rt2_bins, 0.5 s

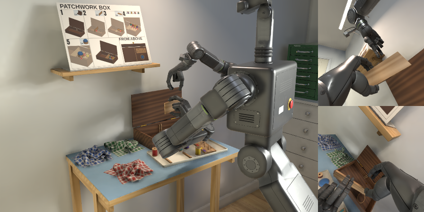R 478 -88 312, 0 0 -100, 99 10 0, 35, tips 15 22 124, 24 71 125, 6 72 125, -10 40 66, -21 39 59. L 460 -31 227, 100 8 -5, -5 0 -100, 51, tips 15 -13 124, 24 -79 125, 6 -79 125, -10 -43 56, -22 -42 51. Base. Camera -393 1082 604, 62 -74 -26, -77 -64 -2

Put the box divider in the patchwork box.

0 128 128 128 128 128 128 163 128 128 128 128 128 128 128 128 128 128 128 128 128 128 128 131 124 129 128 120 132 159 128 128 128 128 128 128 128 128 128 128 128 128 128 128 128 128 128 128
